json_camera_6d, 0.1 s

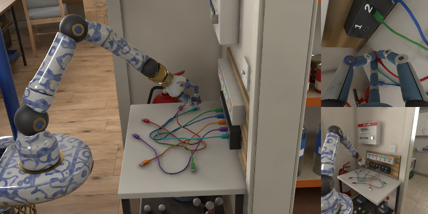R 146 -31 1705, 76 48 44, -62 75 25, 6, tips 0 -6 145, 13 7 146, -12 6 146. Base. Camera 1763, -6 -88 -48
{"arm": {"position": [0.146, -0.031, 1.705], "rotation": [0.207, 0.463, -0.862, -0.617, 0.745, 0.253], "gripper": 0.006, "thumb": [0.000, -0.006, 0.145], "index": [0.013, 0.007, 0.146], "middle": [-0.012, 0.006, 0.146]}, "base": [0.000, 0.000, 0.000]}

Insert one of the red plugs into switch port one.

{"arm": {"position": [0.165, -0.025, 1.705], "rotation": [0.069, 0.470, -0.880, -0.624, 0.708, 0.330], "gripper": 0.000, "thumb": [0.001, -0.006, 0.145], "index": [-0.001, 0.004, 0.139], "middle": [0.002, 0.004, 0.139]}, "base": [0.000, 0.000, 0.000]}
